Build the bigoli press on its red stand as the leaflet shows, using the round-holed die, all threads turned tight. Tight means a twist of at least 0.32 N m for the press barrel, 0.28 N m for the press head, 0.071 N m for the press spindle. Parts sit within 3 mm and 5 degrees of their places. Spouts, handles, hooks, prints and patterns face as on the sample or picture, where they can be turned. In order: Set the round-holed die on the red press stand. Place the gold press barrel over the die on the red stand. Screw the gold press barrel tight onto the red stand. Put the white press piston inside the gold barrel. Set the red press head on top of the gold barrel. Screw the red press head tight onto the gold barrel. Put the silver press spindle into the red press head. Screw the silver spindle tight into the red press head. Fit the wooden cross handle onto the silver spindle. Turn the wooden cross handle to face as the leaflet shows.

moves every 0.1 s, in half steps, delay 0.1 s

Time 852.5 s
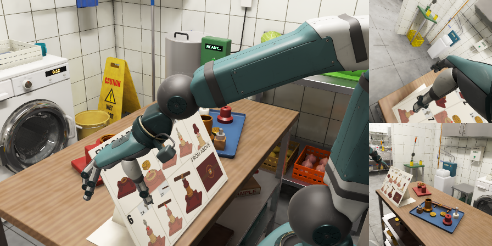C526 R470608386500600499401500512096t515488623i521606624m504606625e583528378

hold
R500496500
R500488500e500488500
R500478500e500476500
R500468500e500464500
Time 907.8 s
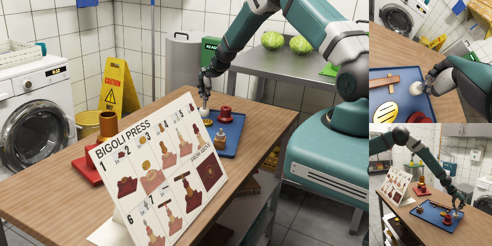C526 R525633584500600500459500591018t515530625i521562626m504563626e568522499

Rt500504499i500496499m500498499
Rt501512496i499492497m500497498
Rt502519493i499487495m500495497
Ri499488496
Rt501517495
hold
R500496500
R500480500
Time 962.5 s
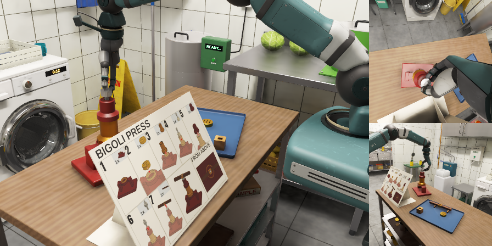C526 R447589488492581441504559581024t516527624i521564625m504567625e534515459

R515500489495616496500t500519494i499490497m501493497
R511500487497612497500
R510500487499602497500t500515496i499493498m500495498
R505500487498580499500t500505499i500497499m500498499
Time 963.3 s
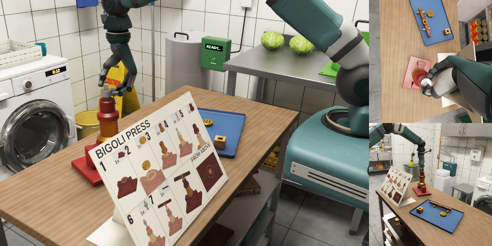C526 R449589486441580487578560517027t516525625i522566625m504568625e538507454

Rt500495500i500506501
Rt500498501
hold
Rt500501500
hold
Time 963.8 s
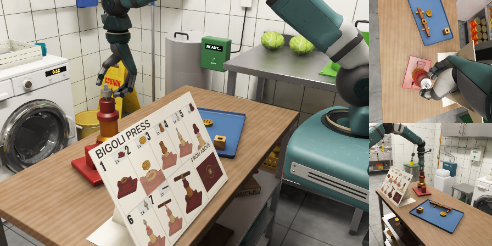C526 R449589486441580487578560517040t515519625i522574626m504574625e538507454

R500500500500496500500
R499500504500472500500
R496500509500442500500
R493500512501412503500
R489500511503394503500
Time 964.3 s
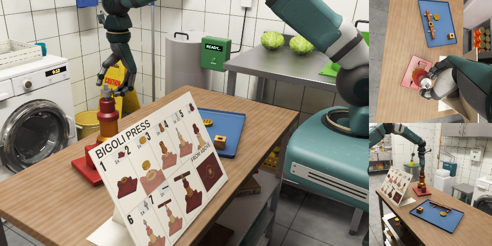C526 R449589487445580476573560532039t515520624i522574626m504574625e538508455

R487498510503386503500
R486500508504384501500
R484500502506384502500
R484500498505384504500
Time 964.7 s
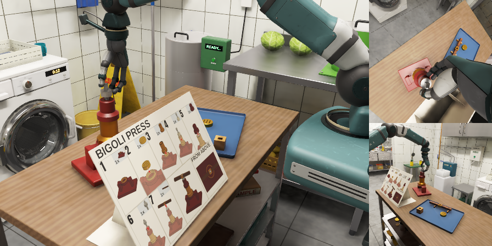C526 R447589488478580444526560576039t515520624i522574626m504574625e535513458

R485500494506384502500
R486500492506386502500
R487500490508386501500
R490500487508384501500
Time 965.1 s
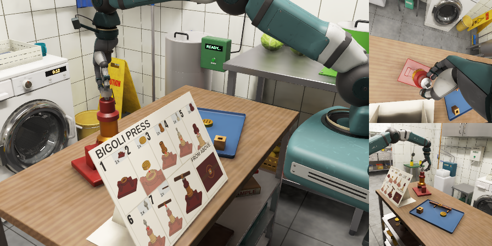C526 R446590487525582449459557571039t515520624i522574626m504574625e530522460

R493500484507384498500
R498500484507384498500
R500500485507384498500
R502498484508384497500
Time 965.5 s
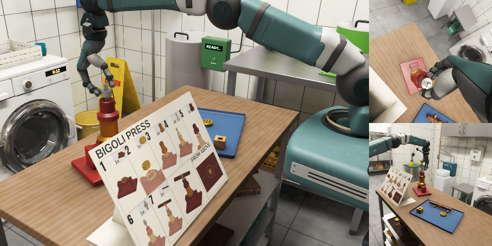C526 R445590485553584489418554519039t515520624i522574626m504574625e525529458

R504500484506384496500
R508500486506384496500
R511500487506386496500
R514498491506386496500
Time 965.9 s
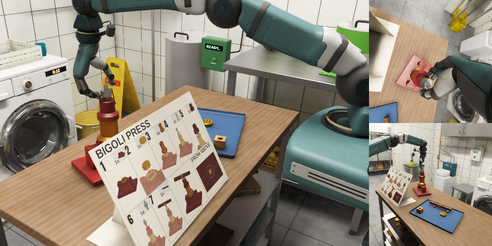C526 R446590484544582537432557455039t515520624i522574626m504574625e525527454

R516498493504384495500
R516500498505386493500
R517500500502390494500
R514500503502398494500t500505500i500494500m500496500
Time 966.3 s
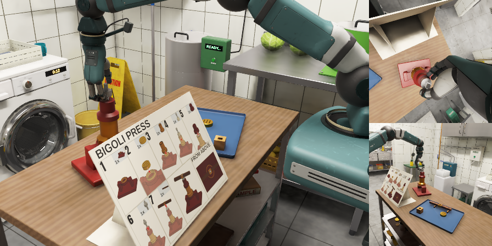C526 R447589484503579561489561421039t515520624i522574626m504574625e529517450

R511498504501420496500
R507500503501446498500i500494500m500496500
R504500501501472498500t500504500i500494500m500496500
Rt500504500i500494500m500496500
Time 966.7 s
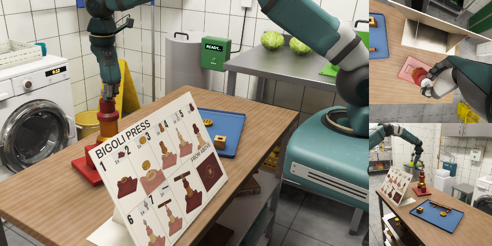C526 R448589484470579554536562430030t516524624i522568626m504570625e533511450

Rt499499500i500499500m500496500
R500500500500500500500m500496500
Rt500508498i499493498m500499499
R497500501500504500500t501513497i499490497m500498498
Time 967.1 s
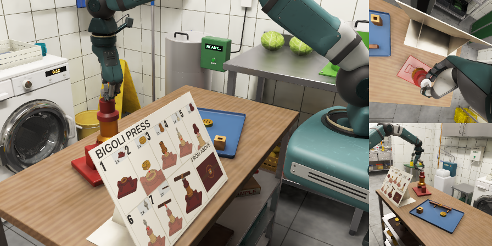C526 R448589484468579552540561432028t515523625i522566626m504567625e534511450

R494500500499530502500t500511498i499492498m500498499
R491500496499558502500t500511498i499491498m500496499
R486500497499586504500i499490497
R483502500498604506500t501512497
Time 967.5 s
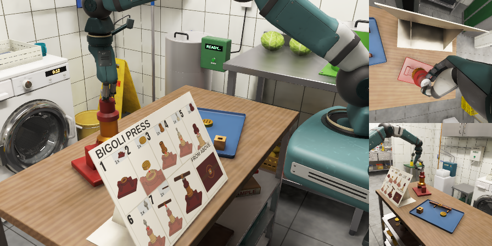C526 R448589484484579559518561423025t515526624i521565626m504567625e532513450

R481502503498612506500t501513497i500489497m501495499
R483502506497616507500t501514496i500488496
R485502511495616507500t501515496m501495498
R488502515496616505500t501516496i499488496m500495498
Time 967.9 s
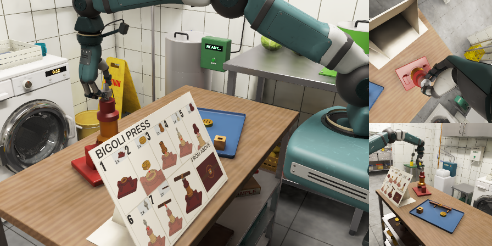C526 R446589483528581552454559434024t515527624i522564625m504567625e527522452

R492502516494616504500
R495502519494614504500t501517495i498487496m500494498
R499502519494614504500
R503502520492616503500
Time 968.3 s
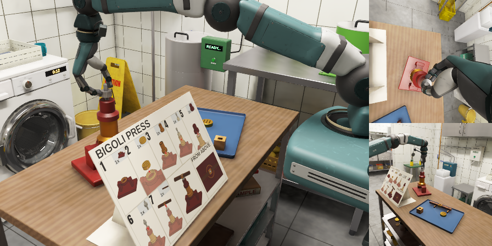C526 R445590484554583512417555489022t515528624i522564625m504567625e524530456

R507502520493616502500
R510502519491614501500
R513502516492614499500
R516502513492616499500
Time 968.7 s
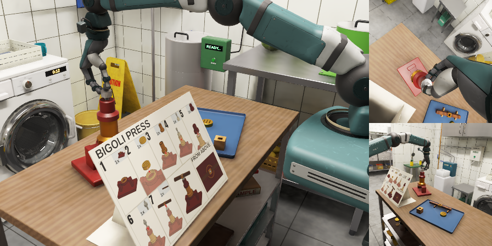C526 R445590486541584464434554552022t516529624i521564625m504567625e527527459

R519502512492616499500i499486495m501492497
R521502506493616497500
R521502502493614497500
R520500497493614495500
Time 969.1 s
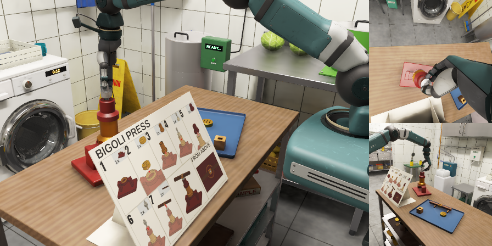C526 R446590488499581442494558581023t517527624i521563625m504567624e532518460

R520500493493616495500t499518495i499487496m500494499
R518500488495616496500
R515500482497614497500
R512500481497614497500
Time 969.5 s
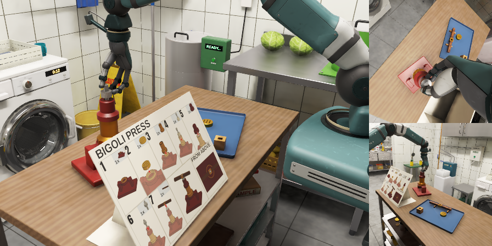C526 R448590488456579458556561556023t516527624i521564625m504567625e537510457

R508500480499610497500
R504500480501602498500t499514496i499490497m501495498
R502500484500580500500t500504499i500496499m500498499
R499500487502554501500t500499500i500501500m500501500
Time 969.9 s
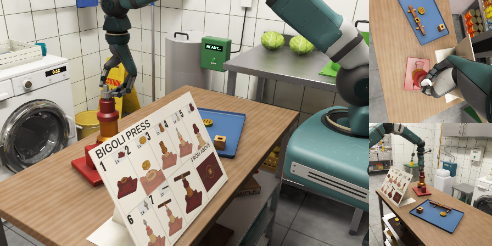C526 R449590486440580499580560500023t516527624i521564625m504567625e538507453

R499500491501528503500t500497500i500503500m500504500
R499500497t499495500i500505500m500506500
R500502500500500500500t498493500i499510500m500506500
R500502500i499510500
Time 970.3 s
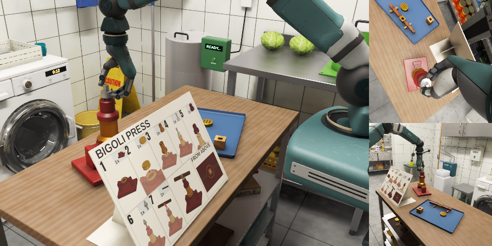C526 R449590485441580510579560486032t517523625i522568626m504571625e537507452

Rt499498500i500505500
Ri500500499
Ri500498500
hold
R499500502500496500500
R500500504500472500500
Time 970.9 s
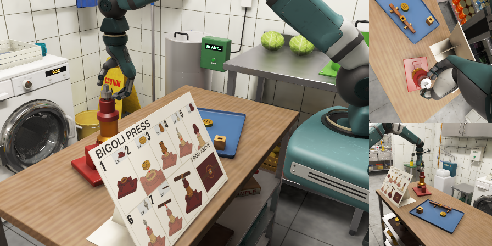C526 R449590485441580510579560487039t516520625i521574626m504574625e537507452

R500500511500444500500
R499500514500416500500
R496500516501398503500
R492500514501390503500
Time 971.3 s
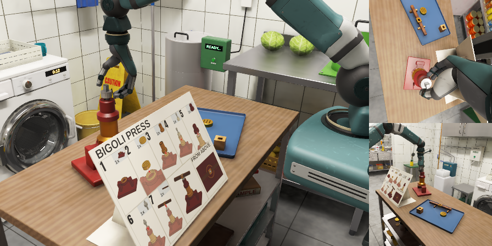C526 R449590486441580488578560516039t515520625i521574626m504574625e538507454

R489500511501388503500
R486500509503386503500
R484500507503386503500
R486500503506386502500
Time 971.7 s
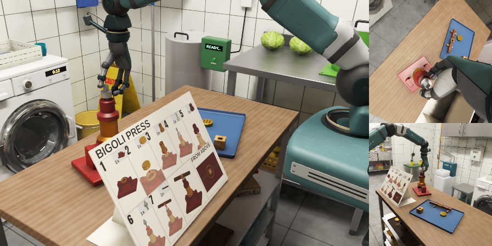C526 R447590488467580449541560568039t515520625i521574626m504574625e536512458

R486500499506386502500
R484500496506386502500
R486500492507386503500
R487500489508388501500
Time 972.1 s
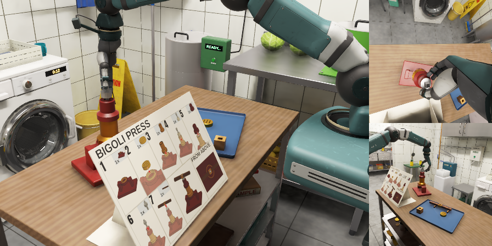C526 R446590487513581444476558578039t515520625i521574626m504574625e531520460

R490498487506388500500
R492500486507388498500
R495502485507386498500
R500500483507386498500
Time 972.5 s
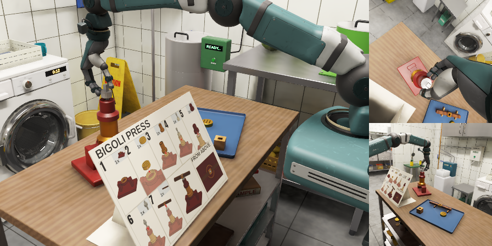C526 R445590486549584475425555537039t515520625i521574626m504574625e526529459

R504500484507388498500
R506500485506388496500
R506500485506386496500
R509498488506386496500
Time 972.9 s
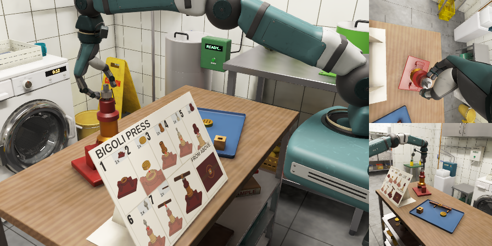C526 R446591485549583529425556465039t515520625i521574626m504574625e525527454

R513498490506386496500
R516498493504388495500
R517500496504388495500
R515500500502392494500
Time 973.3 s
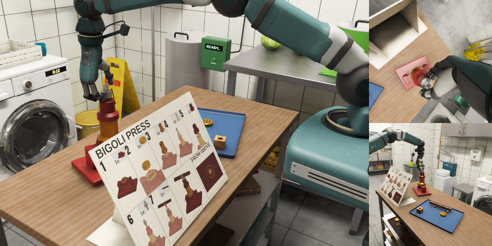C526 R447590484518580557467560427039t515520625i521574626m504574625e528520451

R514498501502400494500t500505500i500494500m500496500
R510500502501424496500
R506500502501448498500t500505500i500494500m500496501
R504500501501472498500t499501500i500494500m500496500
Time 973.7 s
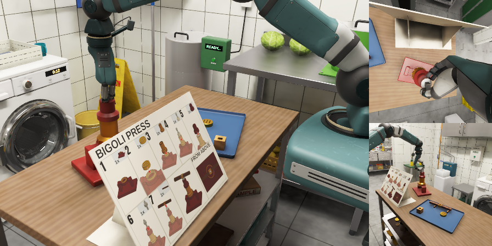C526 R448590484479579558524562425032t516523625i521570626m504571625e532513450

Rt499500500i500496500m500495500
Ri500499500m500494500
Rt500506499i500495499m500499500
R497500501500506500500t500513497i500491497m501497498
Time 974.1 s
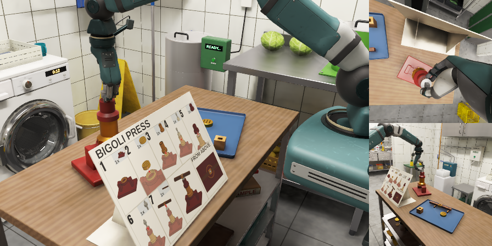C526 R448590484472579555533561428030t516522625i521567626m504568626e533512450

R496500500500528500500t501519495i499487496m501495497
R492500499499556502500t500515497i499490497
R486500499499584504500t501515496i499490497
R483500500498602506500t501516496i499488497m500493498
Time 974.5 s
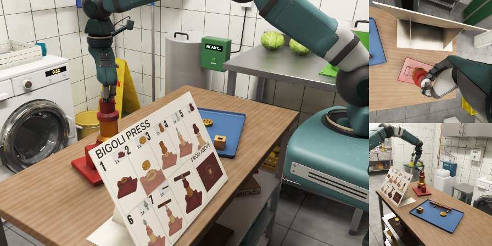C526 R448590484484579559518561423027t515525624i521565626m504568625e531514450

R483502504497612507500t501518495i499487496m500492498
R484502509497614507500t501519495i499486496
R487502512495614507500
R490502515496614505500
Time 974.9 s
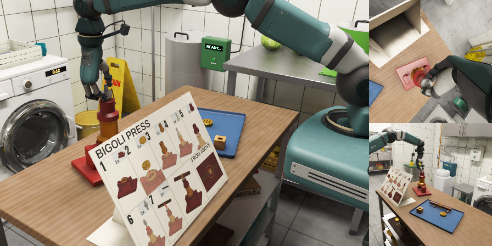C526 R446590483527580553456559432026t516525624i521565626m504568625e527522452

R493502519494614504500
R495500524494612504500
R499500523492612503500
R504500523492614503500
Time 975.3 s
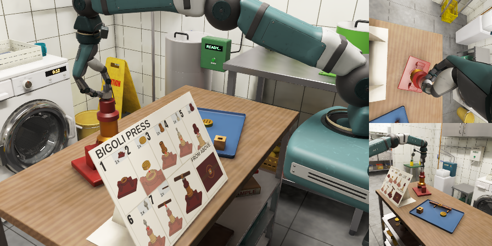C526 R445591484553583514418555485018t519531623i521563625m504567625e524530456

R508502523493614502500
R511502521491614501500t497511496m501493497
R516502519492614499500
R518500516492614499500
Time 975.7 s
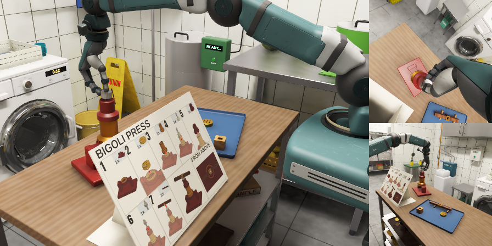C526 R444591486543584467431554548018t520532623i521563625m504567625e527527459

R521500513493614497500t495512496m500494498
R523500507493612497500
R525500503493614497500
R525500497493614497500
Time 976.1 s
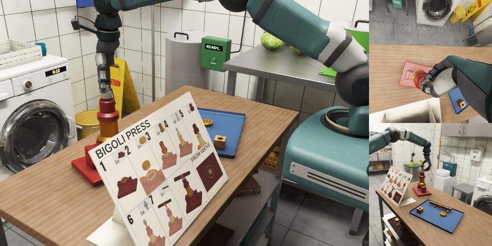C526 R445591488503581442488558581019t519530623i521562625m504567624e532518460

R523500492493614495500
R520498486495612496500
R517498483497612497500t494514495
R514498480497612497500
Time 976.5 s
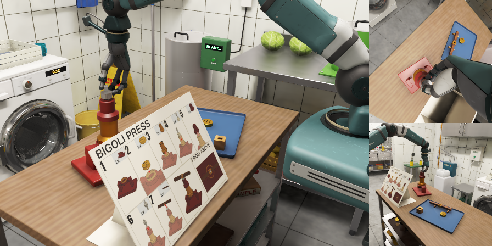C526 R447591488459579455551561561020t519530624i521562625m504567624e536511457

R509500478499608497500
R505500476500598500500t496510497i500492497m501496499
R502498479500576500500t499503499i500497499m500498499
R498498484500552500500t500499500i500501500m500501500
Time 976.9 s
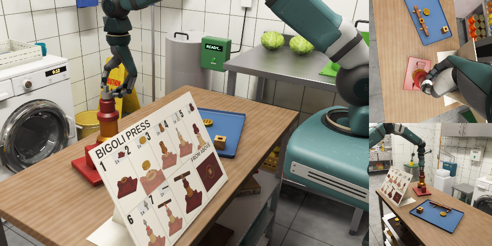C526 R449591487440580495580560506020t519530623i521562625m504567625e537508453

R497500490502526501500t499497500i500503500m499503500
R498500493501508503500t498494500i499505500m500506500
R500500496t496491500i499510500m500507500
R500500500t495491501i499511500m500504501
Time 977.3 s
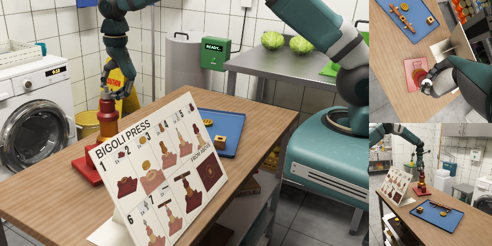C526 R449591486441580510579560486026t520527624i521566625m504570625e537508452

R500500500500500500500t494492501i500507500
Rt497497500i500501500
Rt499501500
hold
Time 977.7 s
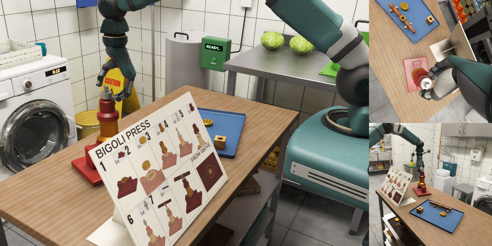C526 R449591485441580510579560486041t515518624i521575625m504574626e537507452

R501500503500496500500
R502500507500474500500
R501500509500446500500
R499500513500418500500
R496500516500400500500
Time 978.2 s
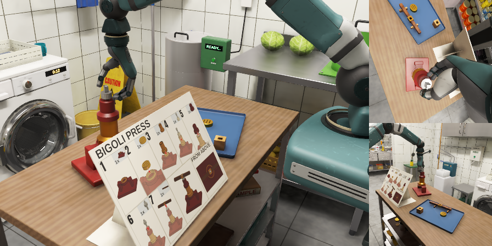C526 R449591486440580499580560502040t515519624i521574625m504574626e537507453

R492500514501392503500
R489498511503390503500
R488498508503390503500
R486500508503390503500
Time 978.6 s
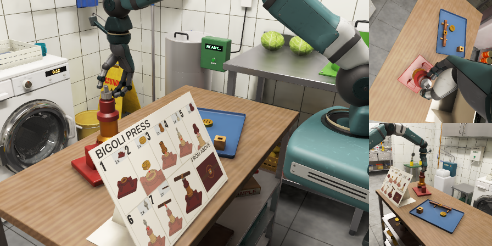C526 R448591487457580458556561557040t515519624i521574625m504574626e537510457

R485502505505390504500
R485500500506390502500
R486500497506390502500
R486500492506390502500
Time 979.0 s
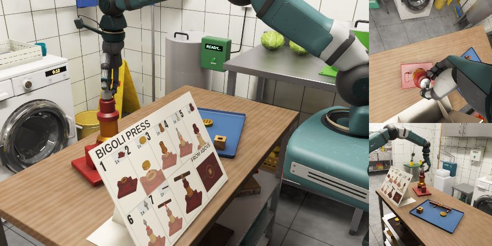C526 R447591488498581441496559581040t515519624i521574625m504574626e533517460

R487500490506390500500
R490500487506390500500
R492500486506390500500
R495500485507390498500
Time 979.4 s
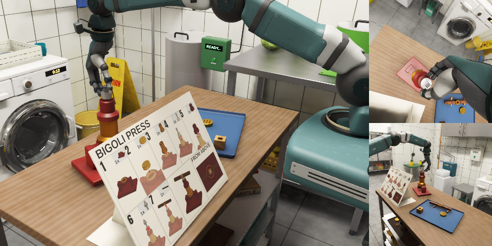C526 R445591487540583461438555555040t515519624i521574625m504574626e527526460

R498500484507390498500
R500500485507392498500
R504500484507390498500
R508500486506390496500
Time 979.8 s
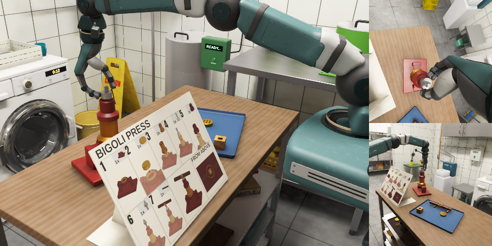C526 R445591485554584506416555497040t515519624i521574625m504574626e525530457

R509498488506390496500
R511500489506390496500
R513498490504390495500
R516498493505392493500
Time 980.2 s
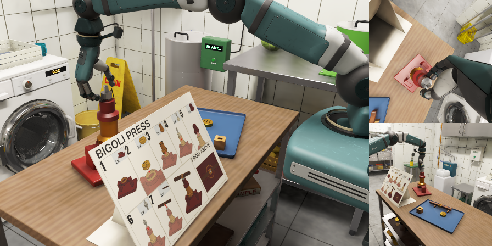C526 R446591484534581547445558440040t515519624i521574625m504574626e526524453

R514500497502396494500
R513500501502404494500t500505500i501495500m501494500
R512500503501426496500
R508500501501450498500t500505500i500495500m500494500
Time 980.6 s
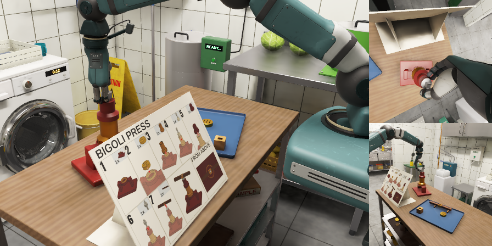C526 R448591484490579560508561421035t515522624i521572625m504571626e531514450

R504500501501474498500t500504500i500495500m500499500
Rt500499500i500495500
Ri500495500
Rt500505499i500498499m500497499
